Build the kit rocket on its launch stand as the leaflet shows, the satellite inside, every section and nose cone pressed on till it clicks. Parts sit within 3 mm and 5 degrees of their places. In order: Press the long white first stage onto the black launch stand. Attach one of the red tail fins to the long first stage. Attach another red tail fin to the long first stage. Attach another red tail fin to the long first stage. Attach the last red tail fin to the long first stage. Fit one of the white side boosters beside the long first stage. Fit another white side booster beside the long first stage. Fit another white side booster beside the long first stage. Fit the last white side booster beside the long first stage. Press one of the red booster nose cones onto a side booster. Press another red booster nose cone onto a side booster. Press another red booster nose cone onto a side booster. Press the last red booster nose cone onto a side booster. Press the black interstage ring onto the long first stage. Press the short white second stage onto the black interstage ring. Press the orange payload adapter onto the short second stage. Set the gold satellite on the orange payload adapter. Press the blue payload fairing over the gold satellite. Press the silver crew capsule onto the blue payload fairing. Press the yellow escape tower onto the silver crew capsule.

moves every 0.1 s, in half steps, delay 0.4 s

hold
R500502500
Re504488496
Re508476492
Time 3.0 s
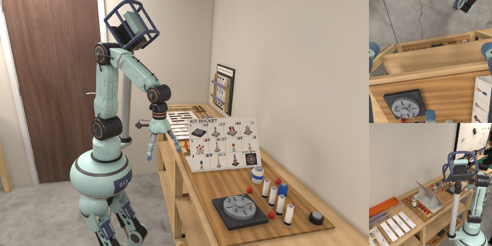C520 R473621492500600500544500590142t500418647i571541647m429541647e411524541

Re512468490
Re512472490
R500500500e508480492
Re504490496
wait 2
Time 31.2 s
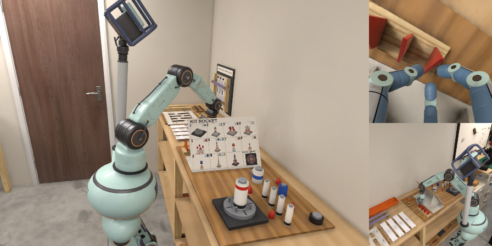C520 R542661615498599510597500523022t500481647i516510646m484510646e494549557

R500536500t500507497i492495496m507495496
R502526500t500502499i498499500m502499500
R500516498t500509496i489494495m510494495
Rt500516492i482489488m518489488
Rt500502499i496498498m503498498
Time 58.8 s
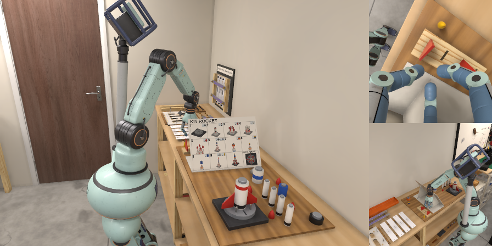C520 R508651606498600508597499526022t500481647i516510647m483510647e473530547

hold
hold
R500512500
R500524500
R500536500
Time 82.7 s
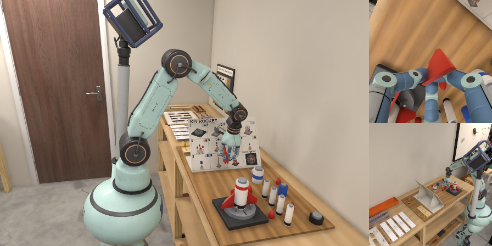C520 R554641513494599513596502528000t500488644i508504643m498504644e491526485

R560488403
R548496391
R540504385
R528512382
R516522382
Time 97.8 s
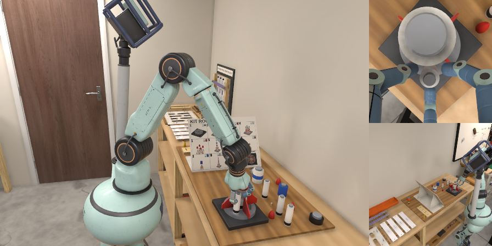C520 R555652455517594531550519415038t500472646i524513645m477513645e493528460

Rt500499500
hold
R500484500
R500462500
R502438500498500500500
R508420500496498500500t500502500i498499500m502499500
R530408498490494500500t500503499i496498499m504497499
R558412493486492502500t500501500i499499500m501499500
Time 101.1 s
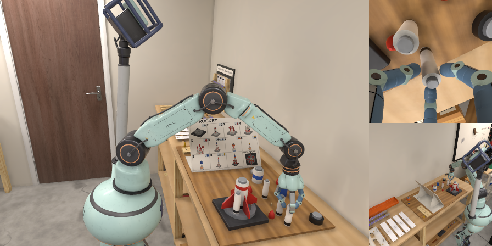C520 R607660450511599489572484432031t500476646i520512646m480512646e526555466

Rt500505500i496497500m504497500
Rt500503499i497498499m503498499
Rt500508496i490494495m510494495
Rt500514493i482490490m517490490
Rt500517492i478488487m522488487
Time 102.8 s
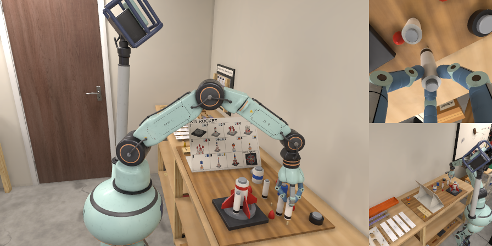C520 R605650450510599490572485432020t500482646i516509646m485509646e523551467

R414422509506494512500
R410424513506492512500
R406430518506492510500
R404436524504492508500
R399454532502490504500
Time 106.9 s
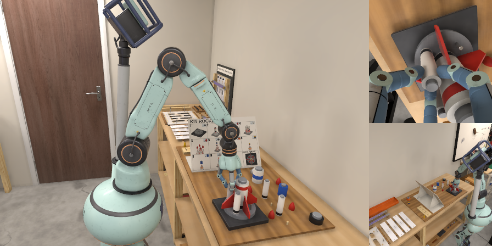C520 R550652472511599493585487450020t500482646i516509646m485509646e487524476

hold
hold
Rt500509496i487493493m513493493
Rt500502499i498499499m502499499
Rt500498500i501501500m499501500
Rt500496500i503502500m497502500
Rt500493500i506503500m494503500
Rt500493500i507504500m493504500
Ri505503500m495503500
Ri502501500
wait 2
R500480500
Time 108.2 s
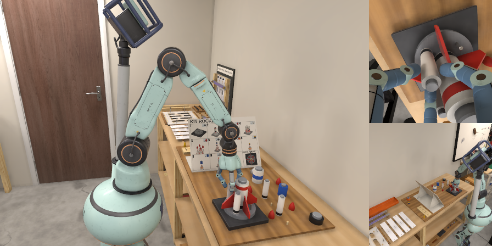C520 R550652472511599493585487450033t500475646i521512646m479512646e487524476

R500456500
R506434502502504502500
R518422508502510504500t500500501
R548426521504520508500
R575442531508532512500
R593470538510540516500
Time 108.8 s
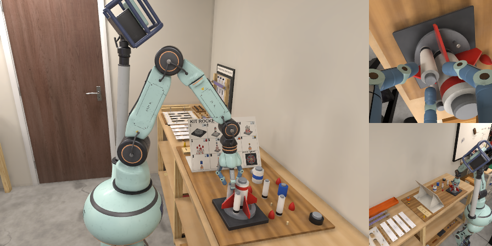C520 R550647472511599493585487450038t500473646i524513646m476514646e484522476

R599494540510546520500
R595516540508548520500
R593528538506546520500
R591538538504542518500
R587546535502538516500
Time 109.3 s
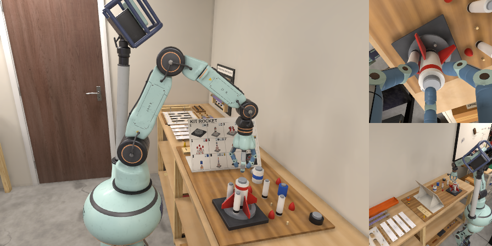C520 R565631478501600496572497431038t500473647i524513646m476514646e489525477

R574548529500528512500
R556550523500520508500
R534548515500512504500
R514542506500506500500
R504524502
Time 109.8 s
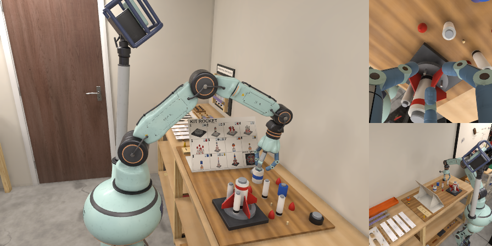C520 R589638489482598504537510408038t500473647i524513646m476514646e519547480

hold
hold
R504512500
R508526500
R506536500
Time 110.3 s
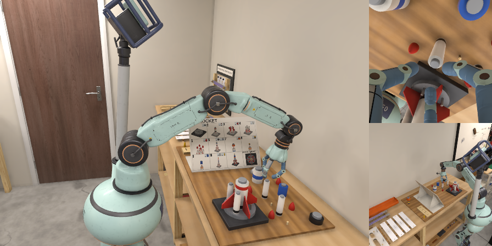C520 R597649493478597505527511404038t500473647i524513646m476514646e529561482

R502540500t500503500i498499501m502499501
R498538500t500505498i495497498m505497498
R498530500t500502499i498499500m502499500
R500514500t500507498i492496497m507496497
Rt500498501i501501501m498501501
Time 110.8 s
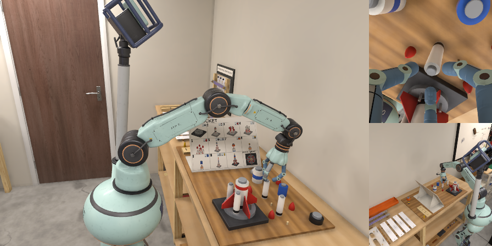C520 R598654493478597505527511404038t500473647i524513646m476514646e531563482

Rt500505499i493496498m507496498
Rt500502501i499499502m501500502
Ri498499501m502499501
Rt500501500i499499500m501499500
Rt500507496i490494494m510494494
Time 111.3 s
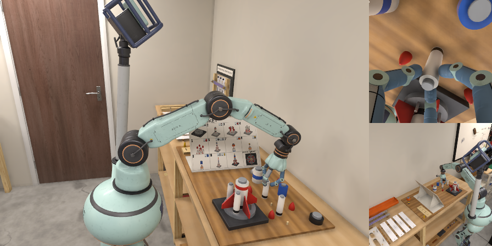C520 R598660493478597505527511404026t500479645i518510645m482511645e532566482

Rt500513493i482490489m518489489
Rt500514493i481489489m519489489
Ri482490490m517490490
hold
Ri483491490
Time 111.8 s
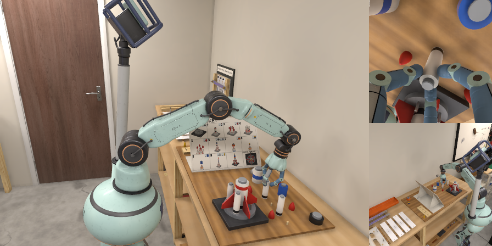C520 R598660493478597505527511404023t500480646i516509646m483510646e532566482

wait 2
R500480500
R500458498
R490440488500502500500
R478432476500506500500
R463428455500512500500
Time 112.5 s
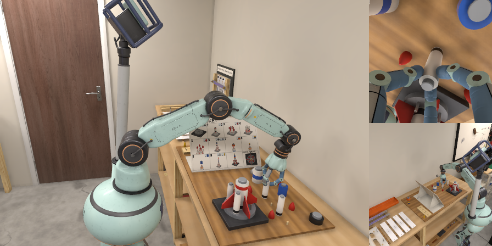C520 R598660493478597505527511404020t500481645i515508645m484509645e532566482

R447434437500516500500
R435442425500520500500
R429452419500524500500
R431470419500524500500
R435486423500520500500
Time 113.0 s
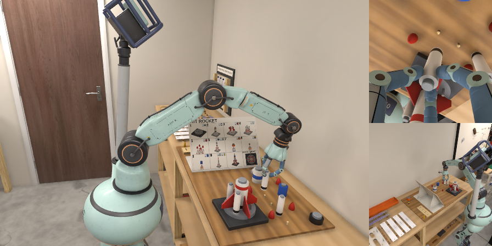C520 R592643486479598507521511403020t500481645i515508645m484509645e525554479

R447512439500514500500
R463534455498510500500
R482544476
R494540492
R498526500500500500500
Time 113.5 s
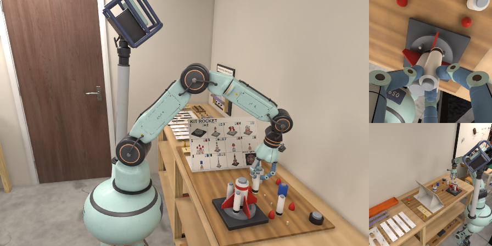C520 R575634465483598511501512401020t500481645i515508645m484509645e509537469

hold
R500500500
hold
hold
R502502500
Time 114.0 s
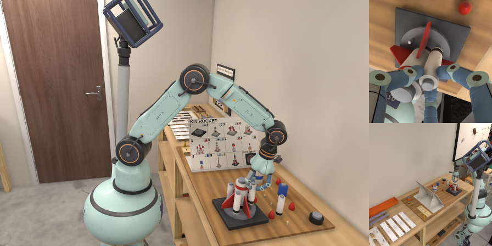C520 R571643460483598512498511401020t500481645i515508645m484509645e509537466

R502504498498500498500
R502508498
R500510500
R500512500
R500510500i482492490m516489490
R500510500
R500512500
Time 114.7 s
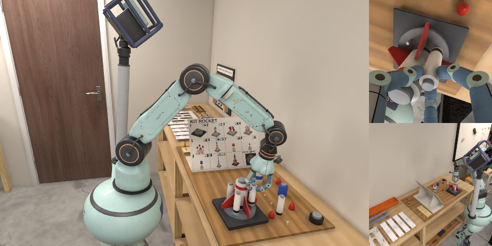C520 R571644460484598511498510401020t500481645i515508645m484509645e509537466

R500512500
R500512500
R500512500
R500510500
R500510500
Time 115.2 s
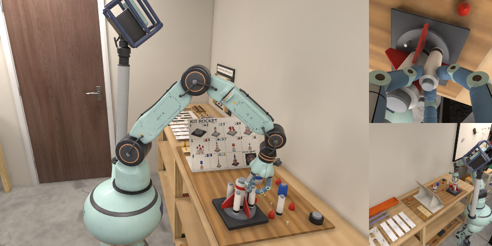C520 R571647460484598511498511401020t500481645i515509645m484509645e510539466

R500510500
R500512500
hold
hold
R500500500
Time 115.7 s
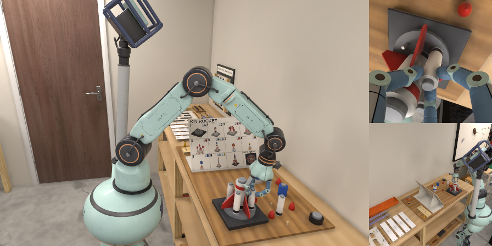C520 R571650460484598511498511401020t500481645i515509645m484509645e512540466

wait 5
Rt500507497i491495495m509495495
Rt500501500i499500500m501500500
Rt500498500i502501500m498501500
Rt500496500i503502500m497502500
Rt500493500i507504500m495503500
Rt500493501i508504501m494504501
hold
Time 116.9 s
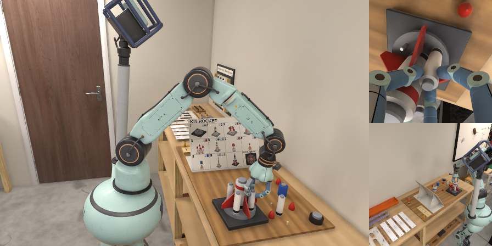C520 R571651460484598511498511401022t500480646i516509645m483510645e512540466

Rm497502501
hold
Ri501500501
hold
hold
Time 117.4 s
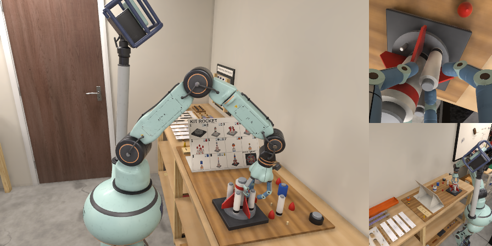C520 R571652460484598511498510401039t500472646i524514646m476514646e512540466

R500480500
R504460500500502500500
R526456502494508500500
R550464507486516500500i499500499
R570482513478528500500t500505499i493496498m505497499
R580496513472536498500t500501500i499500500m499500500
R578506513470536496500t500506498i492495497m508495497
R572508511470534494500t500499501i502501501m499501501
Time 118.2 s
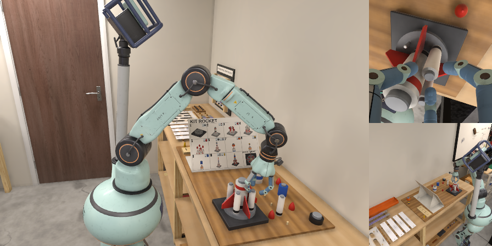C520 R574645460484598509496509400040t500472646i525514647m476514646e511539467

R570512511474530494500
R564516509482524494500
R544526507488516494500
R522530502492508496500i501501500
R508520502
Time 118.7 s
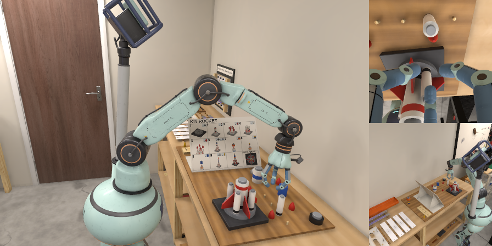C520 R594643463487599489466485407030t500476645i519511645m480511645e522549473

hold
R500500500
hold
R500502500
R502512500
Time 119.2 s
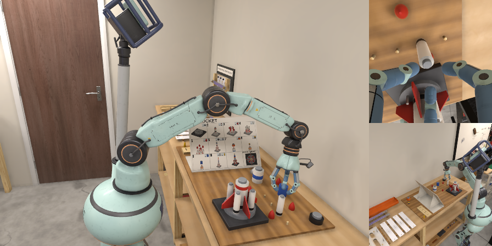C520 R604649465489597480453477415037t500474647i523513646m477513647e529560476

R502524498
R502536498
R500542500t500501500
R500538502t500506498i494497498m506496498
R500526500t500502500i498499500m502499500
R500514500t500506498i492496497m508495497
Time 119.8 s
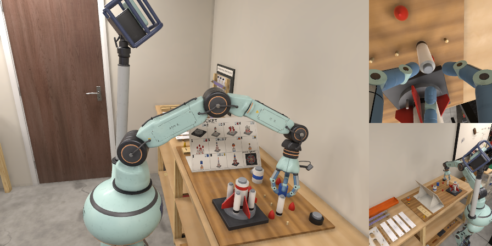C520 R604652465489597480453477414037t500474647i523514646m477513647e530561476

Rt500498501i501500501m499501501
Rm498501501
R500500500t500503501i499499502m501499502
hold
Rt500505500i496498500m504497500
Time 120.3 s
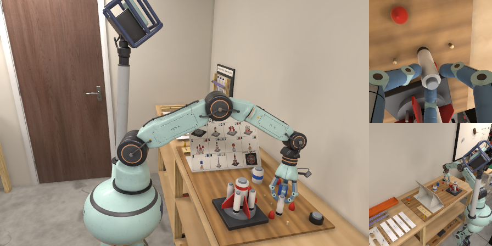C520 R604660465489597480453477414027t500478646i518511645m482510645e532564476

Rt500501499i498499499m502499499
Rt500507497i491495495m510495495
Rt500513493i483490490m517490490
Rt500517492i479488488m521488487
hold
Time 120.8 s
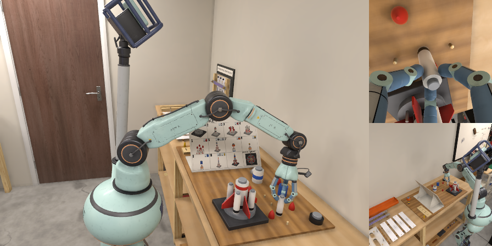C520 R604660465489597480453478414024t500480647i518510647m482510647e532564476

Rm520489488
hold
hold
R500478500
R496454500
R480436506
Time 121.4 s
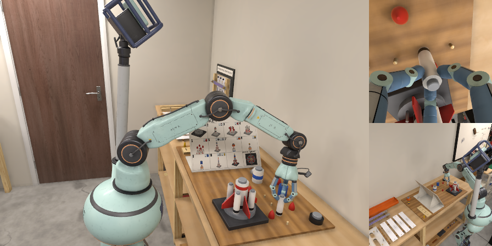C520 R604660465489597480453478414020t500482646i516509646m484509646e532564476

R458428515500502500500
R428432525
R403442532500504500500
R393454536
R393468536502504500500
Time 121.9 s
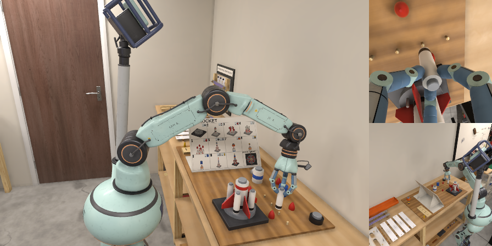C520 R602649466489597480453478415020t500482646i516510646m484509646e529559476

R403490532
R420508527500502500500
R454526515500502502500
R482536506
R498528502i481487488
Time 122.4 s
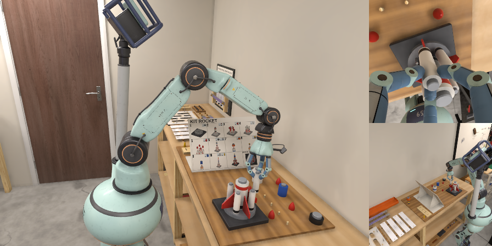C520 R575637474491598481450479416020t500482646i516510646m484509646e508536479

R500510500
hold
hold
hold
R502500502502500498500
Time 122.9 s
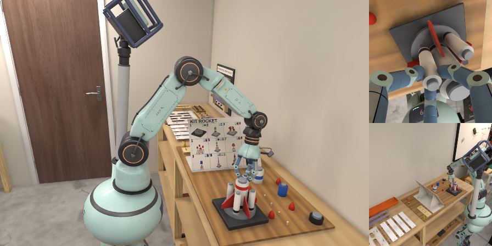C520 R566643476490598481450479416020t500482646i516509646m484509646e502532480

R502502502504500496500
R502506502
R500510500
R500512500
R500512500
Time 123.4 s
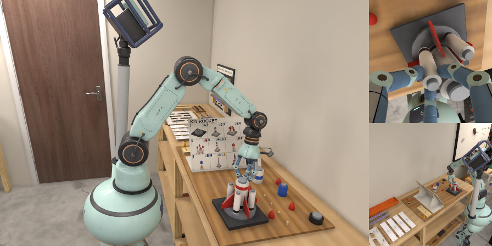C520 R566643477490598482450480416020t500482646i516509646m484509646e502532480

R500512500
R500510500
R500510500
R500512500
R500512500
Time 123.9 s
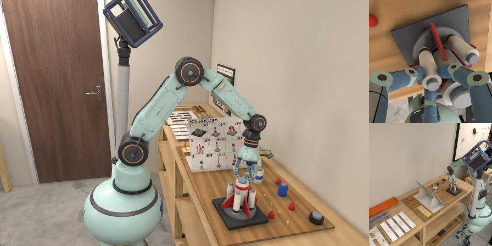C520 R566646477491598483450481416020t500482646i516509646m484509646e503533480

R500512500
R500510500
R500510500
R500512500
R500510500
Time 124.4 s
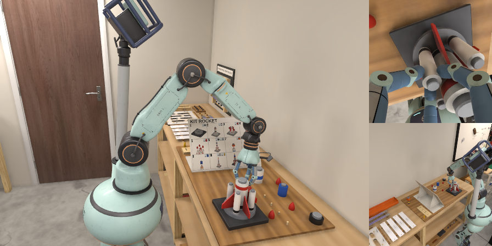C520 R567649477491598483450481416020t500482646i516509646m484509646e504534480

hold
R500500500t500516492i481488489m519489489
hold
hold
hold
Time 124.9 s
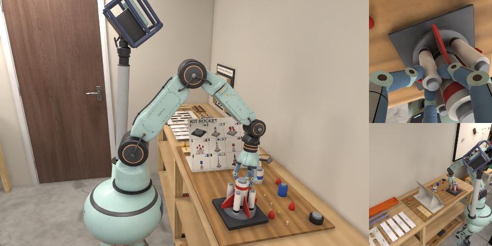C520 R567651477491598483450481416020t500482646i516509646m485509645e506535480

hold
hold
Rt500511495i487492493m513493494
Rt500503499i497498499m503498499
Rt500498500i501501500m499501500
Rt500496500i503502500m497502500
Rt500494500i505503500m495503500
Rt500493500i506503500m494504500
Ri504502500
hold
Ri500501501
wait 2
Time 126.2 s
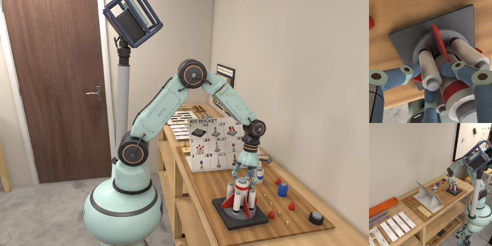C520 R567651477491598483450481416035t500475646i522512646m479512646e506535480

R500480500
R500458500
R502438498502494500500
R510428494502486502500
R528444482504472502500
R546466471506458502500
R553498469506452504500
